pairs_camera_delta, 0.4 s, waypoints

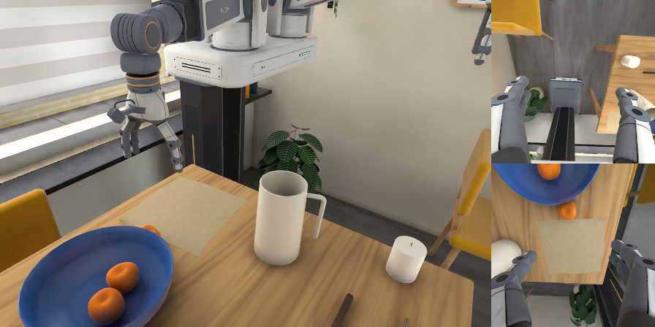R -195 -13 664, -3 87 50, -87 -26 41, 112, tips 0 -65 145, 12 64 146, -12 64 146. L 525 -247 696, -3 86 50, -57 40 -72, 126, tips 0 75 145, 12 -74 147, -12 -74 147. Camera 1243, 3 -87 -50

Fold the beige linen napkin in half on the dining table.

R: position x=+31 y=+89 z=+100 rotation rx=+0.5 ry=-0.3 rz=+0.5 thumb thumb_x=+0 thumb_y=+0 thumb_z=+0 index index_x=+0 index_y=+0 index_z=+0 middle middle_x=+0 middle_y=+0 middle_z=+0 | L: rotation rx=-0.1 ry=+0.0 rz=+0.0
